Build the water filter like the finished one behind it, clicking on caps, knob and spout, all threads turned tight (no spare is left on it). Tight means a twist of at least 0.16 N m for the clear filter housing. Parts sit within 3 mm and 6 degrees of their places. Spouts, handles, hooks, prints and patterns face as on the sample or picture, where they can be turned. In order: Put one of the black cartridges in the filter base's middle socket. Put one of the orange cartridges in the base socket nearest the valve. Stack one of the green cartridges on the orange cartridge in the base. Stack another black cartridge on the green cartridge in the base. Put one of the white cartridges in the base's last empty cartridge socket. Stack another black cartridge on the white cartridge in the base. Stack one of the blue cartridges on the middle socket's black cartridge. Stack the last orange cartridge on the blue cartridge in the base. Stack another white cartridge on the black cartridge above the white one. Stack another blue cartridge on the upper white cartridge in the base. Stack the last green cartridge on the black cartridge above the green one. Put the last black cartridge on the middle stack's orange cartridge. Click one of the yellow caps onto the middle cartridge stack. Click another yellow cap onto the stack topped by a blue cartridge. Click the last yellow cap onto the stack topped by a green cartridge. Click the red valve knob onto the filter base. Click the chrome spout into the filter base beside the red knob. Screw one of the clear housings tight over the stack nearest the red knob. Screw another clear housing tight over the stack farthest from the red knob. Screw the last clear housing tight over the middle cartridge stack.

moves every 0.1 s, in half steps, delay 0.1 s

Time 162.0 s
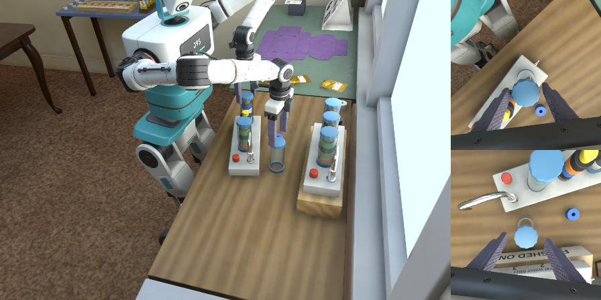C542 R532701489500600500552500585080e471610451 L508699552500600500569500572069e541602613

L500498500500392500500
L500498500500400500500
L500500500501438498500
hold
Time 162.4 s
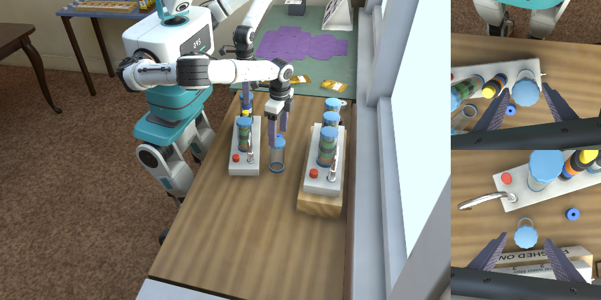C542 R532701489500600500552500585080e471610451 L508698552500600500501500600069e539598612

L500500500500498500500
L500500500499500502460
L500500500500500500460
L500500500500500500460
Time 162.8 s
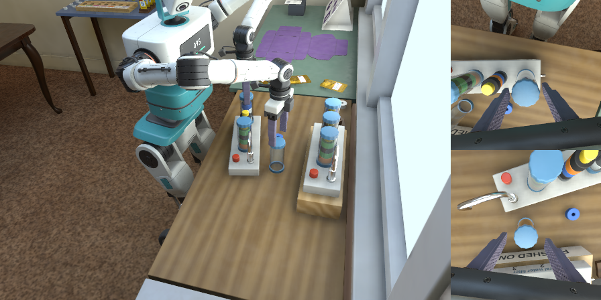C542 R532700489500600500552500585080e471610451 L508698552500600500497500600069e539598612

hold
L500500500500500500460
L500500500500500500490
L500500500500508500490e498496499
L500500500500546500490e502502501
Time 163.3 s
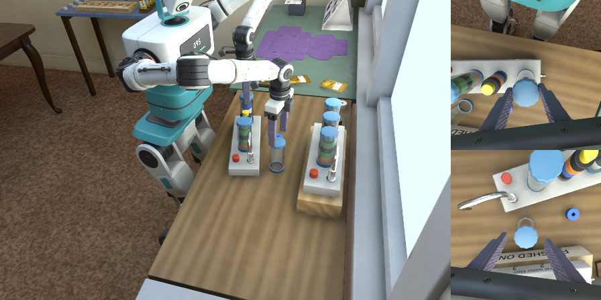C542 R532700489500600500552500585080e471610451 L508698552500600500497500600054e539598612

L500500500500586500500
L500500500500604500500
L500500500500608500500
L500500500500608500500e507516504
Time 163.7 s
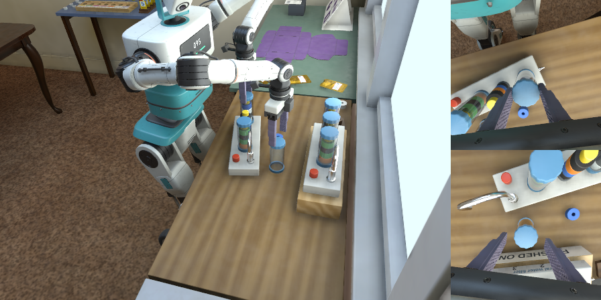C542 R532701489500600500552500585080e472610451 L508699552500600500549500587054e540600612

L500500500500608500500
L500500500500608500500
L500500500500608500500e505514503
L500500500500608500500
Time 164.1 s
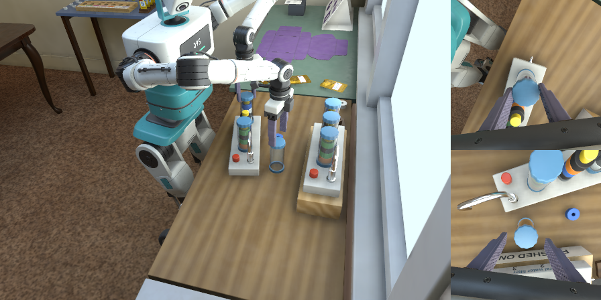C542 R532701489500600500552500585080e471610451 L508699552500600500597500523054e542604613

L500500500500608500500
L500500500500608500500e505514503
L500500500500608500500
L500500500500608500500
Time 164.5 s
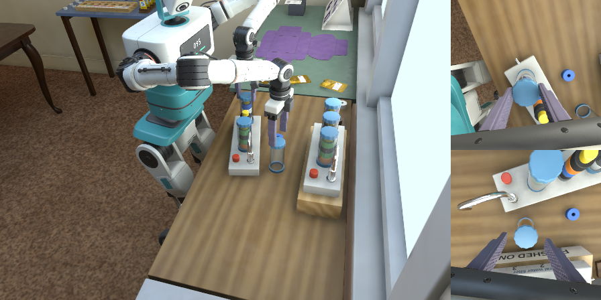C542 R532701489500600500552500585080e471610451 L508699552500600500583500445054e544608614

L500500500500608500500e505510503
L500500500500608500500
L500500500500608500500
L500500500500608500500e504510502
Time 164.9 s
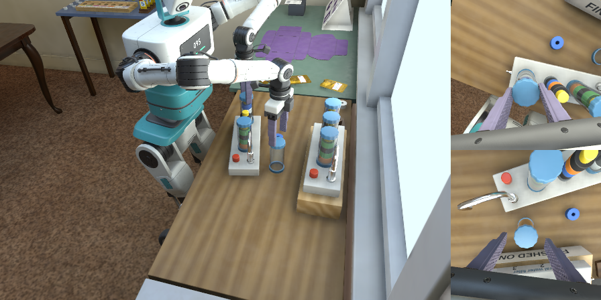C542 R532700489500600500552500585080e471610451 L508699552500600500517500401054e545611614

L500500500500608500500
L500500500500608500500
L500500500500608500500e502508501
L500500500500608500500
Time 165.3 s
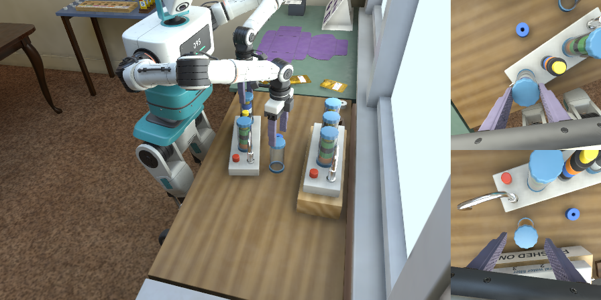C542 R532701489500600500552500585080e471610451 L508699552500600500439500421054e546614614

L500500500500608500500
L500500500500608500500e503510499
L500500500500600500515
L500500500500562500500
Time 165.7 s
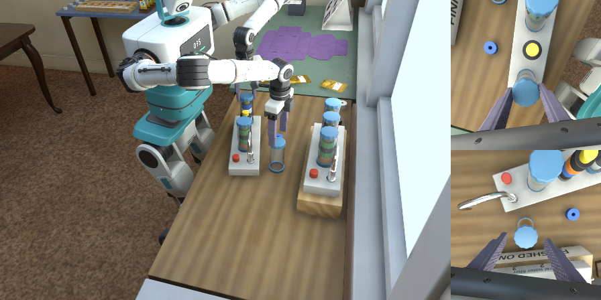C542 R532700489500600500552500585080e471610451 L508699552500600500400500490054e546616615

L500500500500522500500
hold
hold
hold
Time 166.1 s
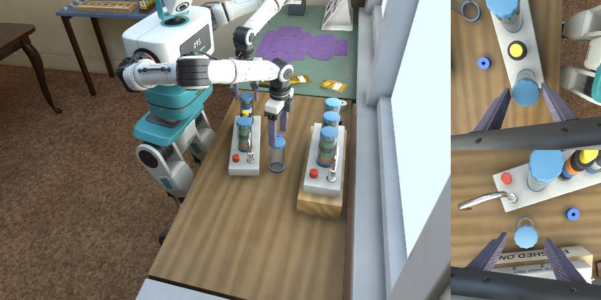C542 R532701489500600500552500585080e471610451 L508699552500600500402500518069e546617615

hold
hold
L500500500500454500500e499492502
L500500500500408500500
L500498500500394500500e496488498
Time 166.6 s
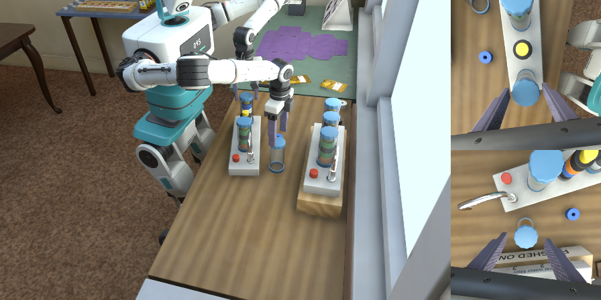C542 R532701489500600500552500585080e471610451 L508699552500600500400500494069e546616615

L500498500500392500500
L500500500500392500500e497486501
L500500500500392500500
L500500500500392500500
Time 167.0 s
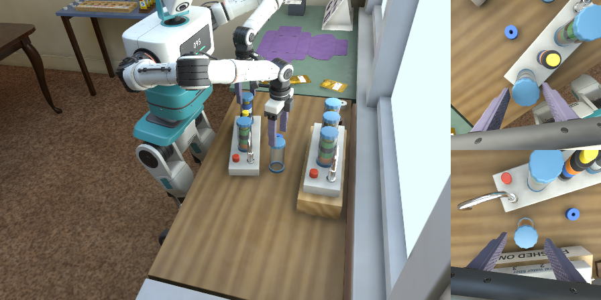C542 R532701489500600500552500585080e471610451 L508699552500600500436500423069e546614614

L500500500500392500500e497488501
L500500500500392500500
L500498500500392500500e496484500
L500500500500394500500
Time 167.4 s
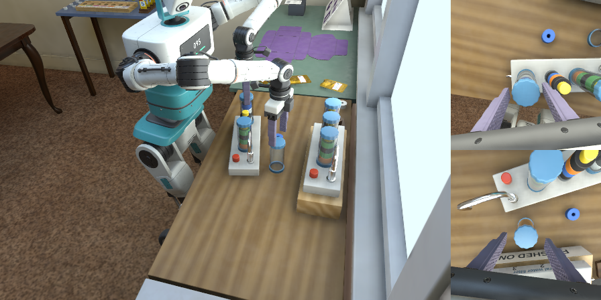C542 R532701489500600500552500585080e471610451 L508699552500600500513500401069e545611614

L500500500500394500500
L498500499498392499500e494482499
L500498500498392499500
L500498500500392500500
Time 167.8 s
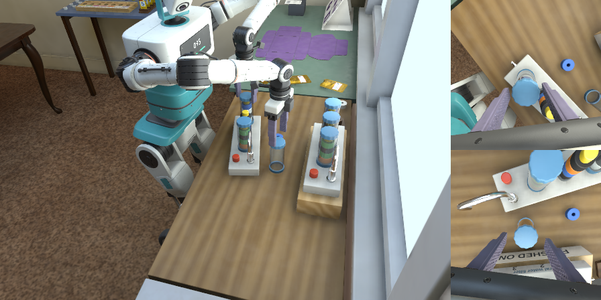C542 R532701489500600500552500585080e471610451 L508699552500600500581500441069e544608614

L500500500499392502500e494486499
L500500500500392500500
L500500500500392500500
L500500500500392500500e492482498
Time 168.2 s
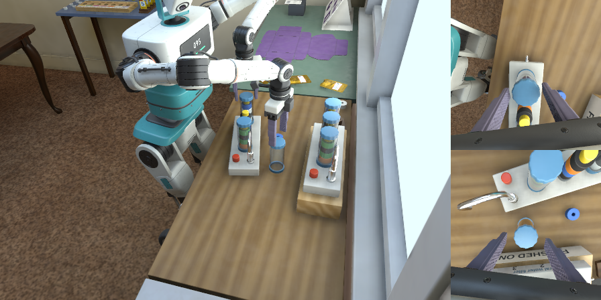C542 R532700489500600500552500585080e471610451 L508699552500600500598500519069e543605613

L500500500500392500500
L500498500500392500500
L500498500500392500500e491480495
L500500500500394500500
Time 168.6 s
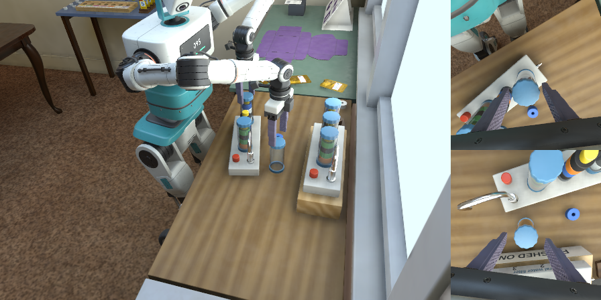C542 R532700489500600500552500585080e471610451 L508698552500600500553500585069e541601613

L500500500500400500500
L500500500500438500500
L500500500500478500500
hold
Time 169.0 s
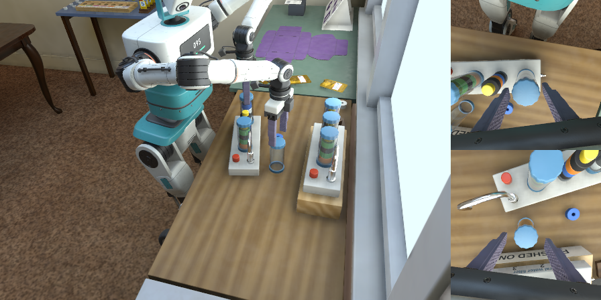C542 R532701489500600500552500585080e472610451 L508698552500600500498500600069e539598612

L500500500500500500460
L500500500500502500460
L500500500500502500460
L500500500500500500460
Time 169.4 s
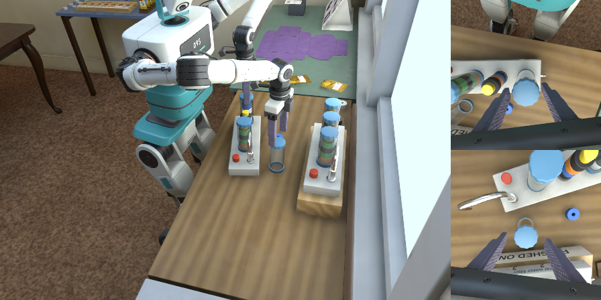C542 R532701489500600500552500585080e472610451 L508698552500600500498500600057e539598612

L500500500500500500490
L500500500500500500490
L500500500500508500490e496494498
L500500500500546500500
L500500500500586500500
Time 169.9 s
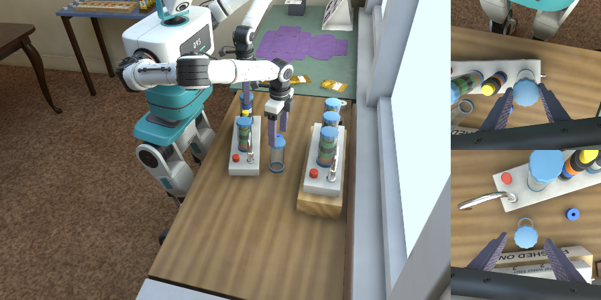C542 R532701489500600500552500585080e472610451 L508698552500600500500500600054e539597612

L500500500500606500500
L500500500500610500500e506516501
L500500500500610500500
L500500500500608500500
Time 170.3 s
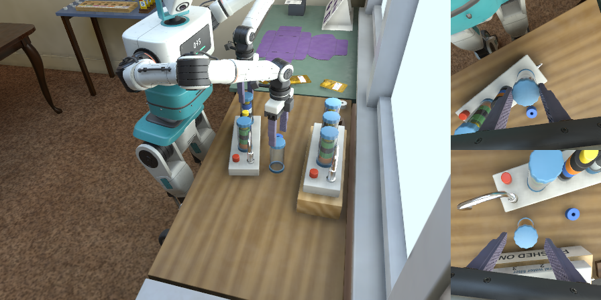C542 R532701489500600500552500585080e471610451 L508699552500600500567500574054e541601613

L500500500500608500500
L500500500500610500500e505514503
L500500500500610500500
L500500500500610500500
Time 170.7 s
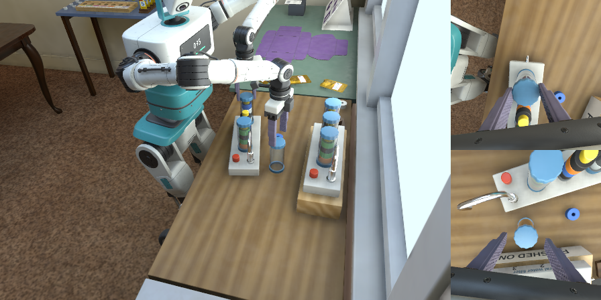C542 R532701489500600500552500585080e471610451 L508699552500600500600500501054e543605614

L500500500500610500500e506514501
L500500500500610500500
L500500500500608500500e504510502
L500500500500608500500
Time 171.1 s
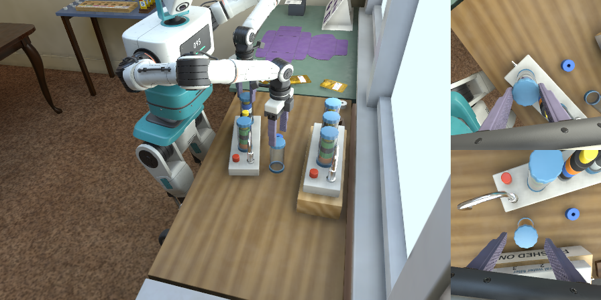C542 R532700489500600500552500585080e471610451 L508699552500600500568500427054e544609614

L500500500500610500500
L500500500500610500500e504510502
L500500500500610500500
L500500500500610500500
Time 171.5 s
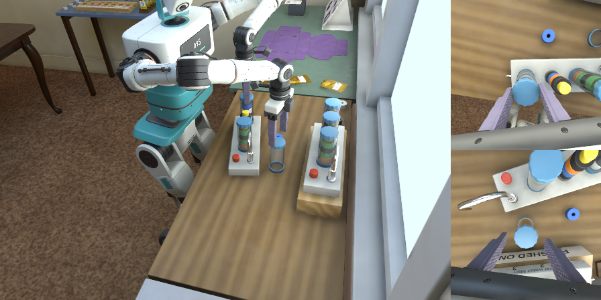C542 R532701489500600500552500585080e471610451 L508699552500600500492500400054e545612614

L500500500500610500500e504510502
L500500500500608500500
L500500500500608500500e503508504
L500500500500602500500
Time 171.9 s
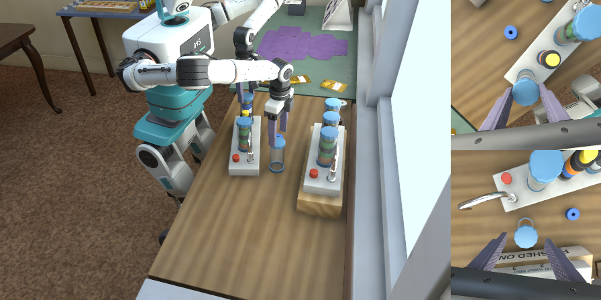C542 R532700489500600500552500585080e471610451 L508699552500600500421500438054e546614615

L499500502500566500500
L500500500
hold
L500500500500508500500
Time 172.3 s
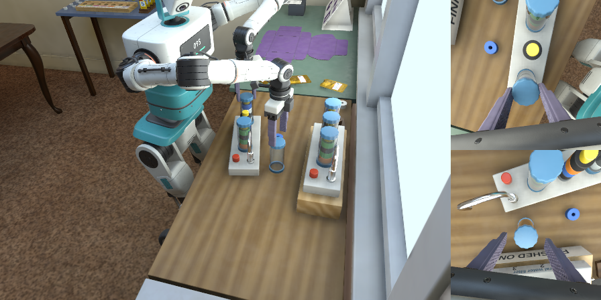C542 R532701489500600500552500585080e471610451 L508699552500600500402500480054e546616615

hold
L500500500500508500520
R500506500
R500514500
R498526499
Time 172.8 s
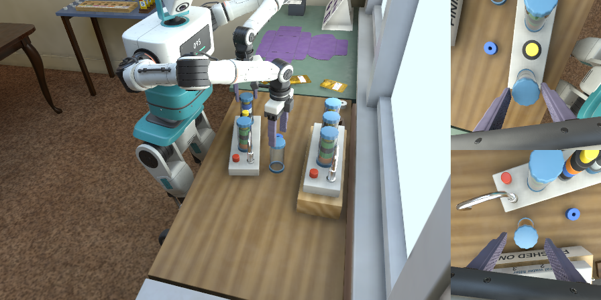C542 R532701489500600500552500585080e472611451 L508699552500600500402500482074e546616615

R497534501
R499536502
R500530500498500499460
R500520500498500499460
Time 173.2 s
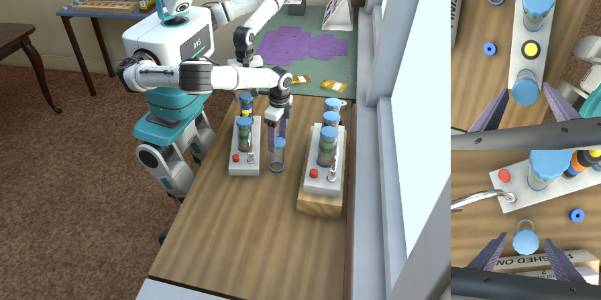C542 R532708489500600500552500585080e473614451 L508699552500600500401500483074e546616615

R500512500500500500460
hold
R500500500500500500460
R500498500500500500460
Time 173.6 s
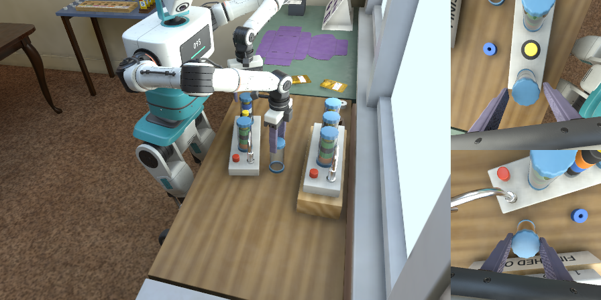C542 R532711489500600500552500585055e474615451 L508699552500600500401500483074e546616615

R500498500500500500490
R502498501500500500490
R502500501500500500490
R500500500
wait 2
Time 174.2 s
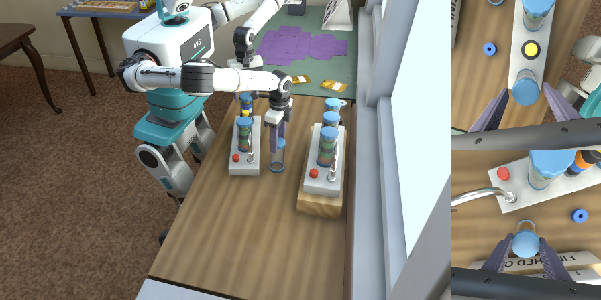C542 R532711489499600500552500585054e474615451 L508699552500600500401500483074e546616615

hold
R500488500 L500490500
R499476502500498500500e495480502 L501476503500498500500
R497462510501488498500 L509458512500494500500
R496452520500478500500 L522444526500490500500
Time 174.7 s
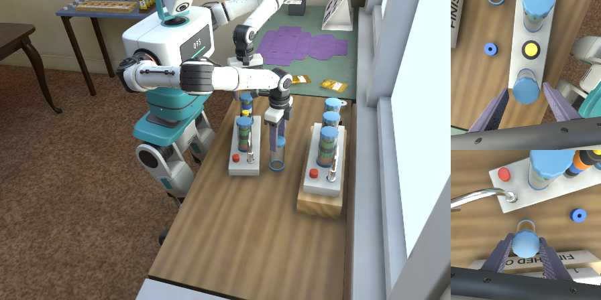C542 R532708489500600500552500586054e473613451 L508696552500600500402500483074e546615616

R495442531500470500500 L537436545500486500500
R493440542500466500500 L548436558500482500500e468488597
R490442547500464500500 L553440565502482501500e463496598
R489444551499464502500 L558444570502482501500e461508590
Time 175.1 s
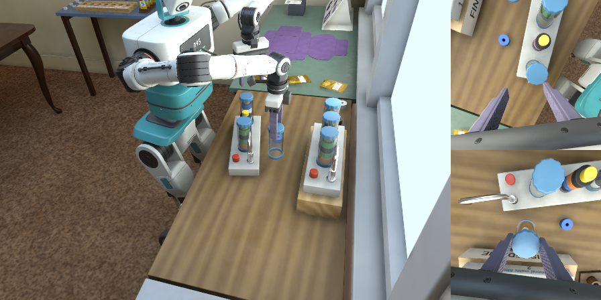C542 R531696495500600500532500595054e472608453 L516683561500600499404500473074e541611632

R490444552502464501500 L560452573503482499500e461518586
R492444553502464501500 L562462574503482499500e460522574
R489446553500464500500 L557480567503484499500
R488446552500462500500 L550496559501486498500
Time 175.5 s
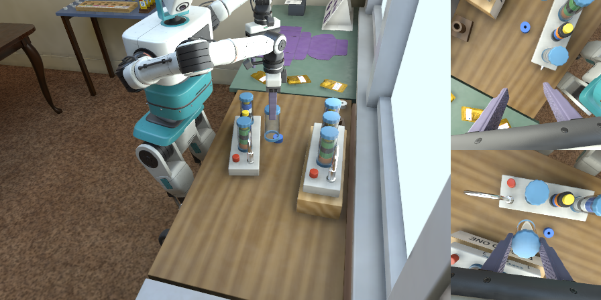C542 R529684506500600500505500600054e473603457 L528672577499600499408499460074e531615652

R483448552500462500500 L535508541501490498500
R479450552500464500500 L520512522503494499500
R468456551500464500500 L510508507
R458464548502464501500
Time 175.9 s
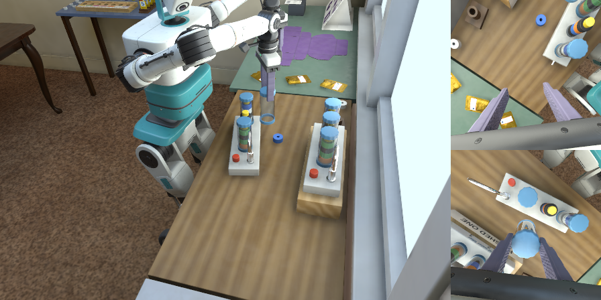C542 R525672518500600499476501597054e474598463 L536673586500600500412499453074e527620659

R448476542502464501500
R439488537500466500500
R441498529500468500500
R450504521501472503500e492492498
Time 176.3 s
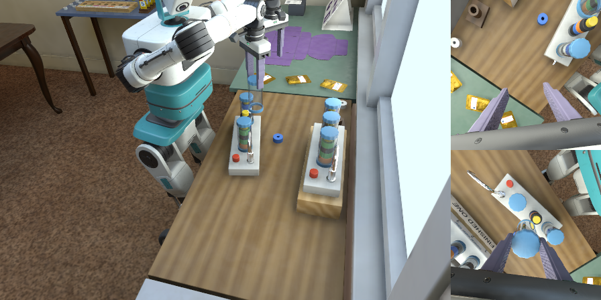C542 R514667528501600500451501587054e473595464 L536673586500600500412500452074e527620659

R466508513501482503500e496496498 L500500500
R482510508500490500500
R494506503
R497502501
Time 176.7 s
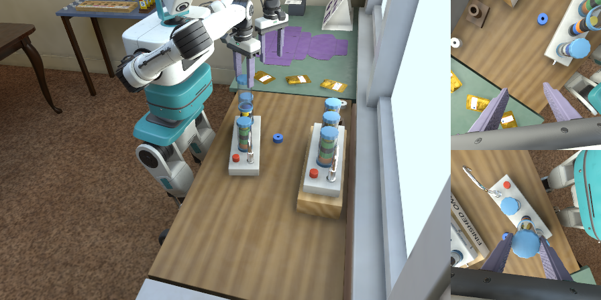C542 R506668531500600500438500578054e472594464 L536673586500600500412500452074e527620659

hold
hold
R501506498
R500516496
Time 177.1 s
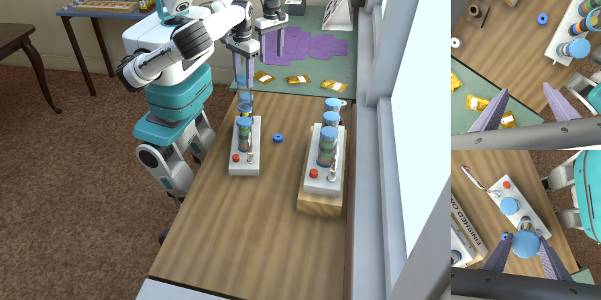C542 R505669531500600500438500578054e472594464 L536673586500600500412500452074e527620659

R500532496
R501548498
R500568500
R500580500
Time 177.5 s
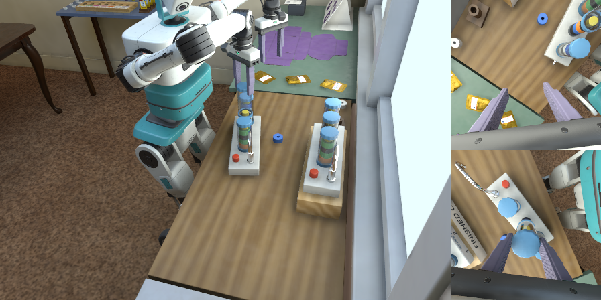C542 R506678530500600500438500578054e474597463 L536673586500600500412500452074e527620659

R500580500
R500570500
R500556500
R500540500
